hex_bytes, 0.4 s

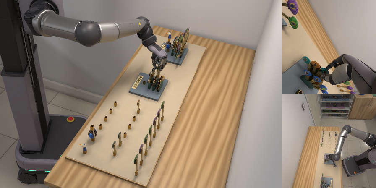R 125 891 1169, -7 98 -16, 92 0 -40, 4, tips 13 28 105, 13 52 105, 6 37 53, -9 33 50. Base. Camera 1015, 4 67 74, 100 -6 0

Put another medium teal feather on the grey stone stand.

7017F9742800800800E207FA7EE8008008008008007F38388027FF82F800800800
